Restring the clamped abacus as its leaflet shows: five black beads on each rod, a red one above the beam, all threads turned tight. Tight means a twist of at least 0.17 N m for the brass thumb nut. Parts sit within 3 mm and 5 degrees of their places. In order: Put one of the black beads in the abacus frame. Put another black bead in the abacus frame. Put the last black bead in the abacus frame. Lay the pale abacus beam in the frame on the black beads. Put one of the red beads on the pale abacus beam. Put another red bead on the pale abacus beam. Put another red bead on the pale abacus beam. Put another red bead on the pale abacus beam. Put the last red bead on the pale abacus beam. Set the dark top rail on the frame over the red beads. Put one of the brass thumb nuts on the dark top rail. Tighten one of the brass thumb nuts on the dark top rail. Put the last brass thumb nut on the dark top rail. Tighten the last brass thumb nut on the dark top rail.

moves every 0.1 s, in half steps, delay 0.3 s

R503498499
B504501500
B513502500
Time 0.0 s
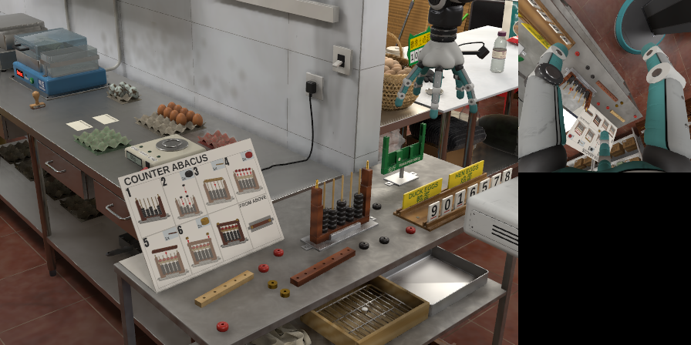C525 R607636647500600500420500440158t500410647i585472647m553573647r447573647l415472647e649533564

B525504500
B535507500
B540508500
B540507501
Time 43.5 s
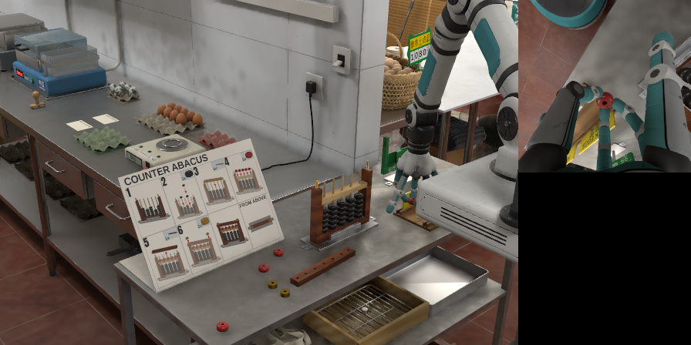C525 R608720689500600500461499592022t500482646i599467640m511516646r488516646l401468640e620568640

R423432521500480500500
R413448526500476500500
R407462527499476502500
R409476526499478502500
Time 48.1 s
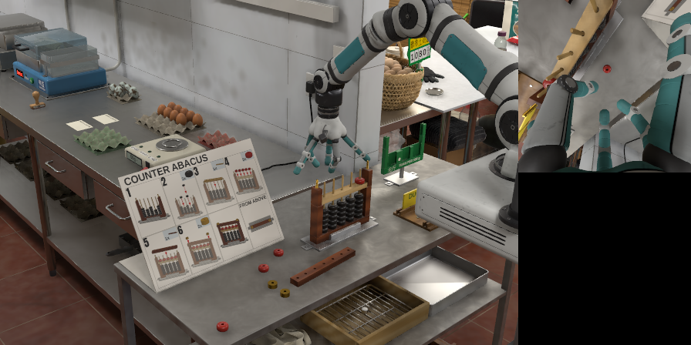C525 R548706708500600499461501592042t500471646i612463629m517523646r483524646l387464629e593582638

R501588498
R503570499
R503548499
R503524499
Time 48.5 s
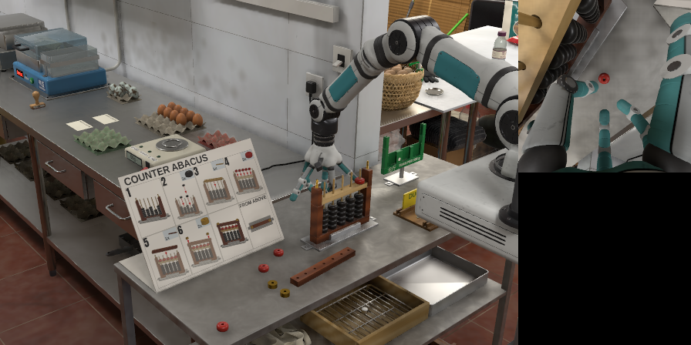C525 R546727708500600499461501592042t500471646i612463629m517523646r483524646l387464629e589597642

hold
hold
hold
R502516501
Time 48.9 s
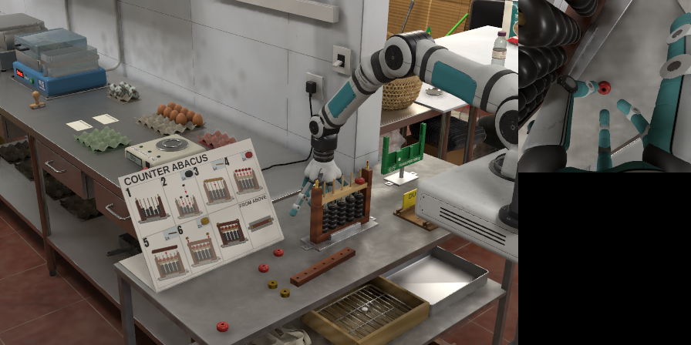C525 R546737709500600500461500592042t500471646i612463629m517523646r483524646l387464629e588606644

R502536501t500501500m499500500r501500500
R503544499t500504500m497497500r503497500
R503536499t500507500m495494500r505494500
R503520499t500509500m494492500r506492500
Rt500502499i499500501m499498499r501498499l501500500
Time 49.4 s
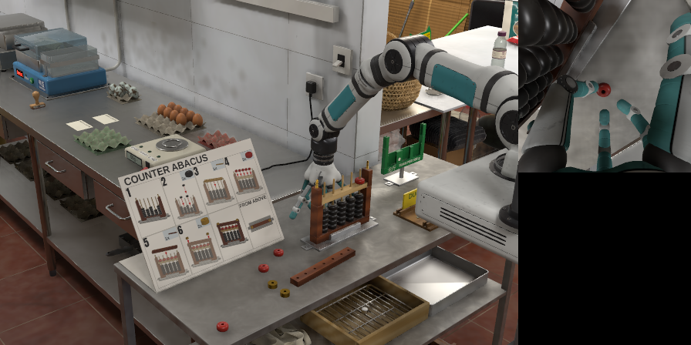C525 R546741709500600500461500592042t500471646i612463629m517523646r483524646l387464629e588610645

Rt500506498i496502504m497496498r503495498l503501502
Rt500509495i494502505m495493496r505493496l506502505
Rt500509496i494502505l506502505
Ri494502505l504501503
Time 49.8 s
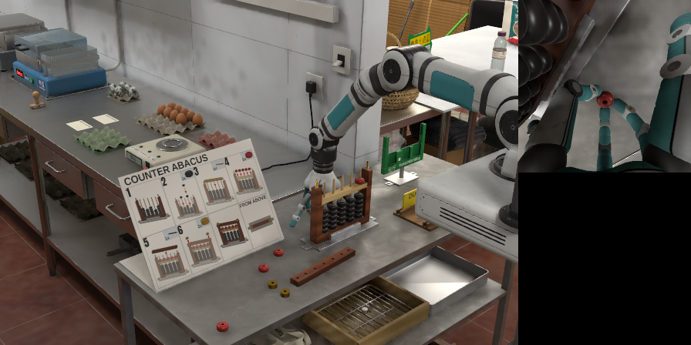C525 R546746709500600500461500592027t500479646i612463629m512517646r488517646l388464630e588615645

Rt500507497i494502505r503496498l503501502
Ri494502504
R501496498i494502504
R501478498i494502504l499500499
